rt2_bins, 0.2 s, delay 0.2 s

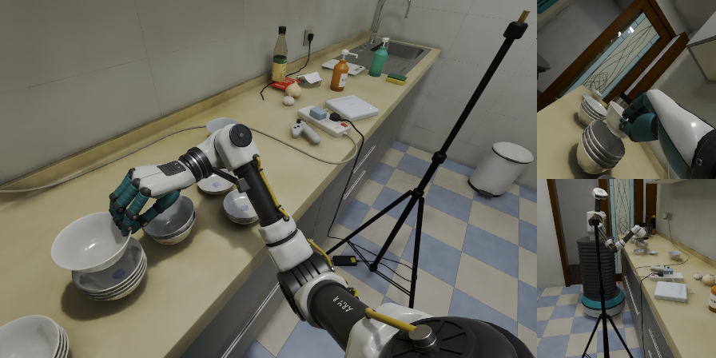R 466 -60 1010, -6 74 -66, -19 64 74, 0, tips 16 43 124, 21 56 126, 3 51 125, -13 55 121, -28 50 110. Base. Head -38 37. Camera 106 -57 1384, 57 -49 -66, -61 -79 5

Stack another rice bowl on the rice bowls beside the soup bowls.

0 127 128 118 127 128 128 255 128 128 128 128 128 128 128 128 128 128 128 128 128 128 128 128 128 128 128 128
